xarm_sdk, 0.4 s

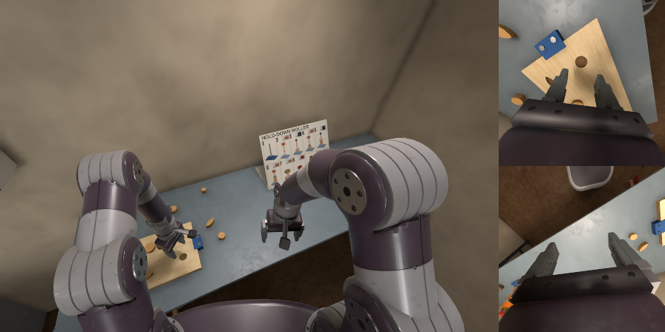R 330 -116 248, 0 0 -100, 0 100 0, 94. L 375 258 101, -1 1 -100, -93 36 1, 50. Base. Camera 25 -3 860, 72 -3 -69, -5 -100 0
right.set_servo_cartesian([330.2, -116.5, 248.1, -179.9, -0.1, -180.0])
right.set_gripper_position(850)
left.set_servo_cartesian([374.6, 257.8, 101.0, 179.5, 0.2, -111.1])
left.set_gripper_position(456)
base.move(0.0, 0.0, 0.0)

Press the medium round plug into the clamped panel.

right.set_servo_cartesian([330.1, -117.0, 248.0, -180.0, -0.1, -180.0])
left.set_servo_cartesian([422.8, 170.4, 100.8, 179.8, -0.2, -139.1])
base.move(0.0, 0.1, 0.0)
